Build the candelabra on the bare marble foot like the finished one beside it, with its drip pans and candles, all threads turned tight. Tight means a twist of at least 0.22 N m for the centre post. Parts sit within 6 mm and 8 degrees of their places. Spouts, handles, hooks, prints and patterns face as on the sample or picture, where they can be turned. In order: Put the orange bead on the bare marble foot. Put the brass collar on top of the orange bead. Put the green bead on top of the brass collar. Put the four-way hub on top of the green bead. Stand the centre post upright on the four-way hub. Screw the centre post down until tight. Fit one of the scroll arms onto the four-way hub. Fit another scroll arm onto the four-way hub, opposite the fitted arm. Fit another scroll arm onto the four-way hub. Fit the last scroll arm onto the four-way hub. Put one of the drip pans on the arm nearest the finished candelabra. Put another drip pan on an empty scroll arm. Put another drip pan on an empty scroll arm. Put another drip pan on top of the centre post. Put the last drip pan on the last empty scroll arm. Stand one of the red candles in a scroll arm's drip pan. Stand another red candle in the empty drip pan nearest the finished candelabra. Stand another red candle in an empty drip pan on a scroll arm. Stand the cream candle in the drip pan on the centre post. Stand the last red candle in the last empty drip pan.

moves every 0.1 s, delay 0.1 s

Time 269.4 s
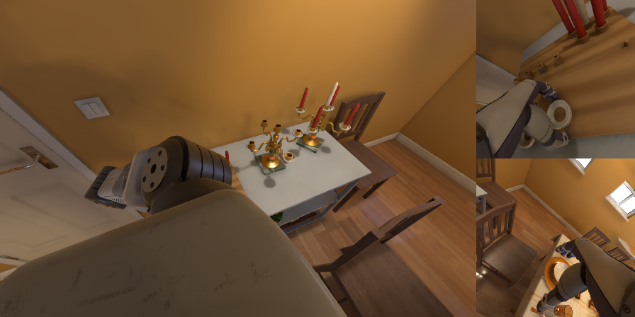C549 R635569194501600502590498543096t515488623i521606624m504606625r487607622l472604602e577559117 L466697330500600500562500422072t515497624i524410625m506410625r490460566l479461559e416599312 E566550

hold
Lt500495500i500505500m500505500
hold
Lt500495500i500505500m500505500
Lt500495500i500505500m500505500
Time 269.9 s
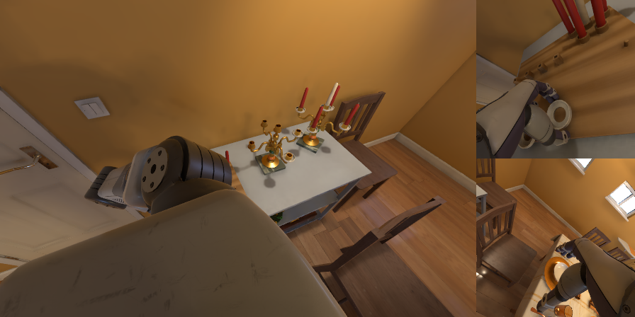C549 R635569194501600502590498543096t515488623i521606624m504606625r487607622l472604602e577559117 L466697330500600500562500422063t515493624i524415625m506414625r490460566l479461559e416599312 E566550

Li500505500m500505500
Lt500496500i500505500m500505500
Lt500496500i500505500m500505500
Lt500501500i500505500m500505500
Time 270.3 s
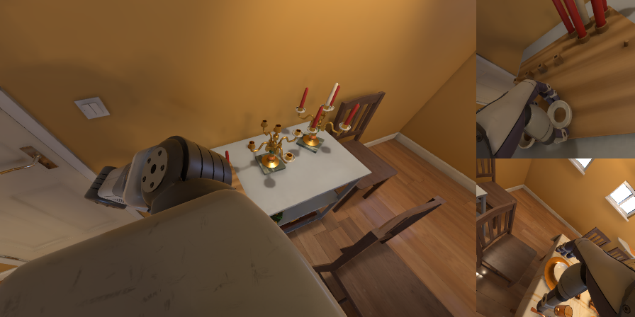C549 R635569194501600502590498543096t515488623i521606624m504606625r487607622l472604602e577559117 L466697330500600500562500422053t515489624i524421626m506420625r490460566l479461559e416599312 E566550

Lt500498500i500501500m500501500
Lt500491499i500502499m500502499r500500499l500499499
Lt501484499i499504500m500504499r500500497l501500497
Lt501484498i499506499m500506498
L500497500t501485498i499509499m500508498r500500497l501499497
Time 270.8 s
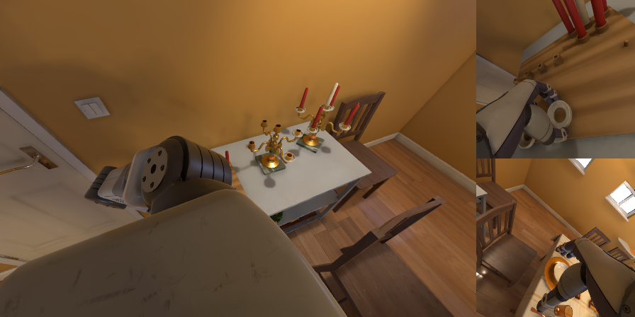C549 R635569194501600502590498543096t515488623i521606624m504606625r487607622l472604602e577559117 L466697330500600500562500422052t515487624i524421626m506420625r490460564l479461557e416599312 E566550

L501485501m500509498r500500497l501499497
L502470503
L506457510500501500500m500508499r500500497l500500498e492478516
L511452517500502500500e494476523
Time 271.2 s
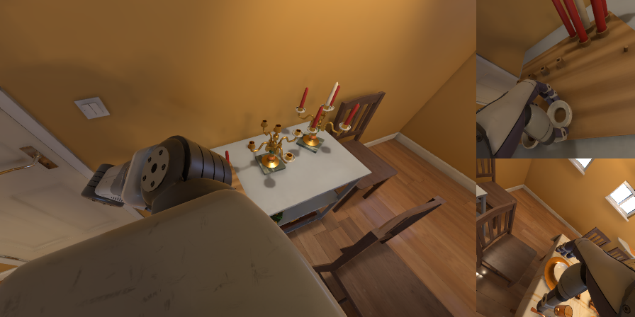C549 R635569194501600502590498543096t515488623i521606624m504606625r487607622l472604602e577559117 L467689331500600500562500422051t515488624i524422625m506421625r490460561l479460554e414594315 E566550

L515449523500502500500t501484498r500499497l500500498e497476527
L515449525499502500500e498476525
L515448525500502500500e499476524
L515448525500503500500r500499498l500499499e501476522
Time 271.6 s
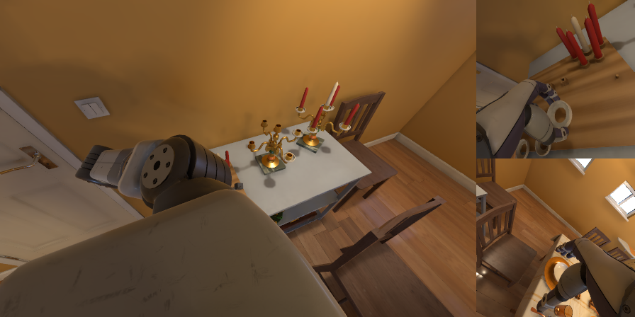C549 R635569194501600502590498543096t515488623i521606624m504606625r487607622l472604602e577559117 L472669339501600500560499420051t515487624i524422625m506421625r490459558l479460552e413584325 E566550

L516450524e499485511
L517451526500503500500e497501494
L518454530500503500500r499499499l500499499e500511492
L519458534500503500500e507508506
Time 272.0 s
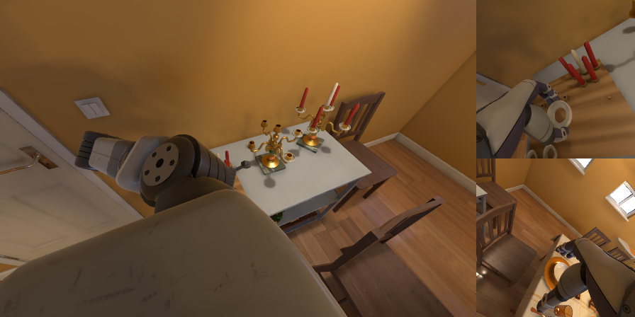C549 R635569194501600502590498543096t515488623i521606624m504606625r487607622l472604602e577559117 L479649349501600499557499418051t515487624i524422625m506421625r490458556l478459551e412582325 E566550

L524465540500503500500e516504523
L527475545500504500500e521501531
L529485549501504500500e524500534
L529492550501504499500e526497534
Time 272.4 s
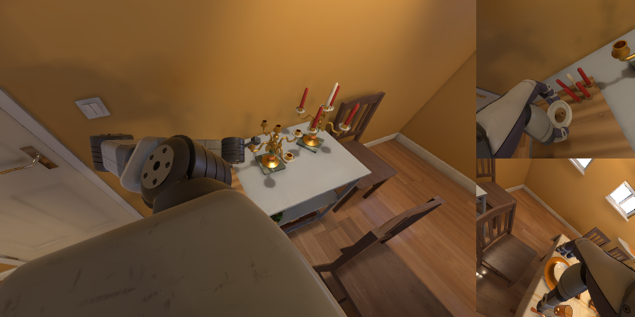C549 R635570194501600502590498543096t515488623i521606624m504606625r487607622l472604602e577559117 L488637365501600499553499415051t515487624i524422625m506421625r490458556l478458551e420583336 E566550

L530497550501504499500e527494534
L530499549500505499500e528491533
L530500549500505500500
L530500551500505500500
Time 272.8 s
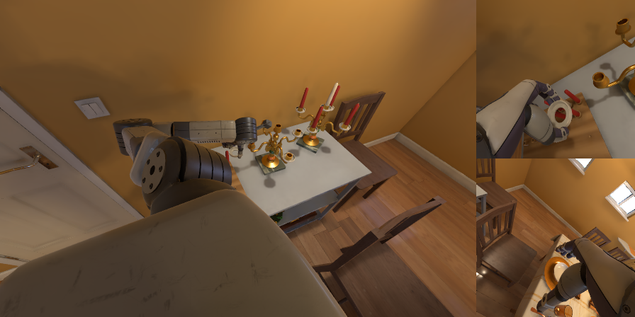C549 R635569194501600502590498543096t515488623i521606624m504606625r487607622l472604602e577559117 L500635385502600499548498412051t515487624i524422625m506421625r490458556l478458551e431580349 E566550

L531500551500504499500
L530500549500504499500e533475530
L527499543501504499500e532472527
L523499539501504500500e528477521
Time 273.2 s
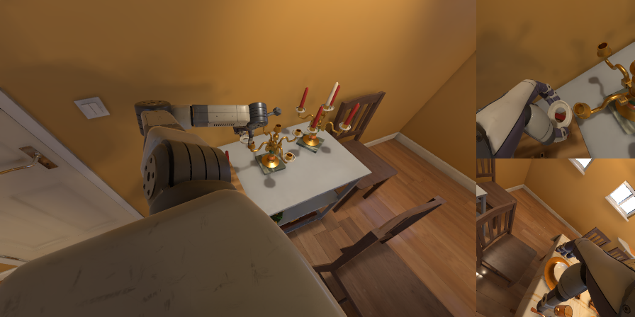C549 R635569194501600502590498543096t515488623i521606624m504606625r487607622l472604602e577559117 L512636404502600498543498410051t515487624i524422625m506421625r490458556l478458551e444570361 E566550

L520499536501503499500e523503510
L521499538501503499500e525532501
L525501540500504499500e531545497
L529502545500505499500
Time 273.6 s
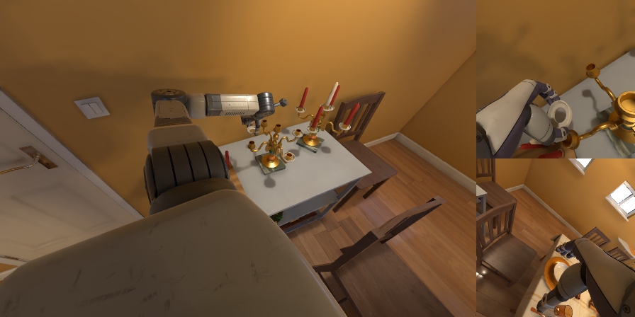C549 R635569194501600502590498543096t515488623i521606624m504606625r487607622l472604602e577559117 L520635419502600499539498408051t515487624i524422625m506421625r490458556l478458551e454578363 E566550

L531501548500505499500
L532500549501504500500
L531501547501504500500
L524508537501504500500
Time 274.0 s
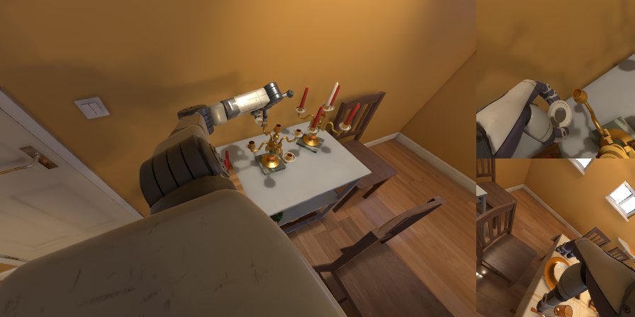C549 R635569194501600502590498543096t515488623i521606624m504606625r487607622l472604602e577559117 L532635438503600498533497406051t515487624i524422625m506421625r490458556l478458550e475586364 E566550

L515517524
L507517510
hold
hold
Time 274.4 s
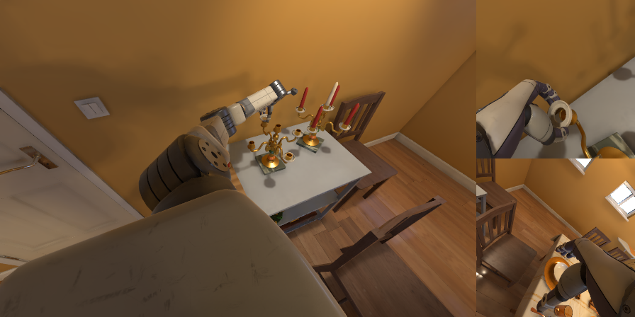C549 R635569194501600502590498543096t515488623i521606624m504606625r487607622l472604602e577559117 L538640446503600498530497405051t515487624i524422625m506421625r490458556l478458550e485588364 E566550

hold
L500500500
L500502501
L500508502501500501500
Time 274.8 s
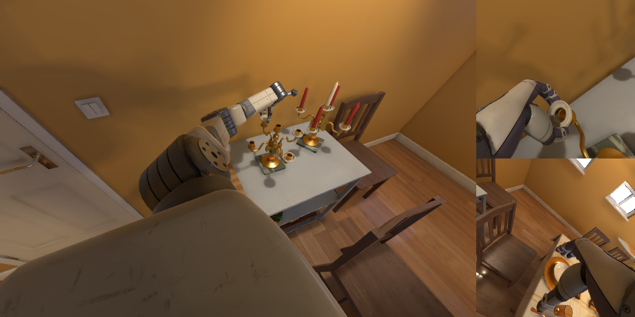C549 R635569194501600502590498543096t515488623i521606624m504606625r487607622l472604602e577559117 L538640446503600499530498405051t515487624i524422625m506421625r490458556l478458550e485588364 E566550

L499513502
L500514501500500501500
L500511500
hold
